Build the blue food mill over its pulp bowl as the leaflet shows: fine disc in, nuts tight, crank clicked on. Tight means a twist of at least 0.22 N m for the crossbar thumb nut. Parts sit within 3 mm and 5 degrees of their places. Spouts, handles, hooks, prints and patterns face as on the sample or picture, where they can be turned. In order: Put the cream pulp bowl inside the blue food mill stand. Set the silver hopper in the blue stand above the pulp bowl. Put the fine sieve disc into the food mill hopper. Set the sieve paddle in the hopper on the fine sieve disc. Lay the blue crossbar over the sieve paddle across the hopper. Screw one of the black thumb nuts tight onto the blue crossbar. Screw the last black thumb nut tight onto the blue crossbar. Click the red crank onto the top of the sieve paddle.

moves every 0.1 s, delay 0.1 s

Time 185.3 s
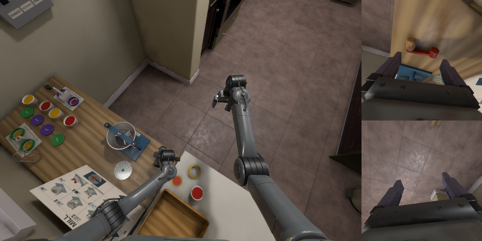C569 R559692350500600500400500505094e559637259 L462745285465593511468499405094e435654220

L500521499501500500460
L500516499501500500460
L500512500500501500460
L500506501
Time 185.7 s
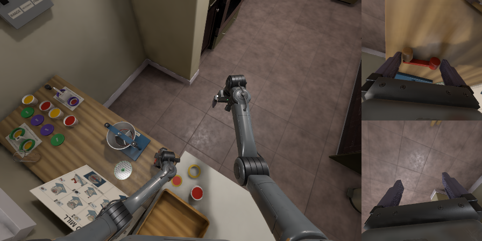C569 R559692350500600500400500505094e559637259 L462753285465593512467500406091e441654220

L500504500500500499490
L500504499500500499490
L500504499500500500490
hold
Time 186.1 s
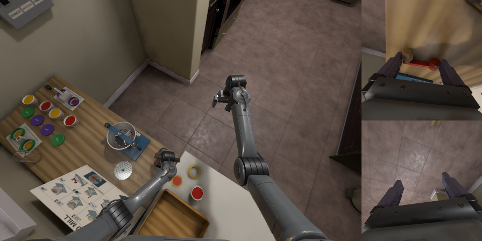C569 R559692350500600500400500505094e559637259 L462753285465593512467500406090e442654220

hold
hold
hold
L500504499499500499510
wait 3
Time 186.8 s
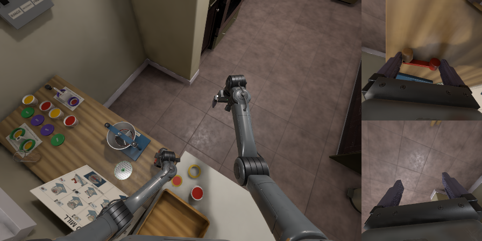C569 R559692350500600500400500505094e559637259 L462753286465593512468500405090e442654220

hold
L500500501
hold
hold
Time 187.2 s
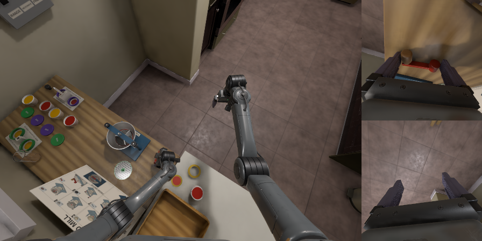C569 R559692350500600500400500505094e559637259 L462754285465593512467499406094e442654220

L500500500500500500460
L500500500500500500460
L500500500500500500460
hold
L500500500500500500460
L500500500500500500490
